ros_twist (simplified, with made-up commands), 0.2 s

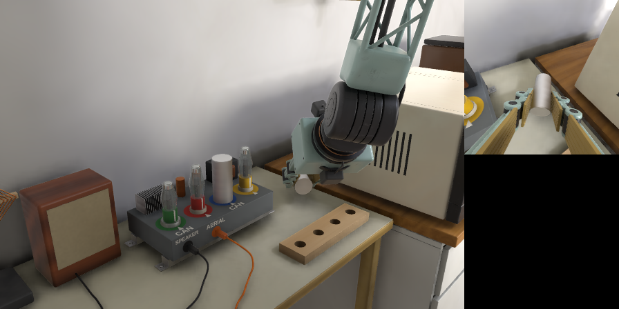R 837 201 60, 61 -44 -66, -61 -79 -4, 38. Base. Camera 319 905 469, 67 -64 -38, -69 -72 -1

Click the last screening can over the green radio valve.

twist: {linear: {x: 0.009, y: 0.056, z: 0.136}, angular: {x: 0.58, y: -0.01, z: -0.14}}
gripper: {position: 0.030}
cmd_vel: {linear: {x: 0.000, y: 0.000}, angular: {z: 0.00}}
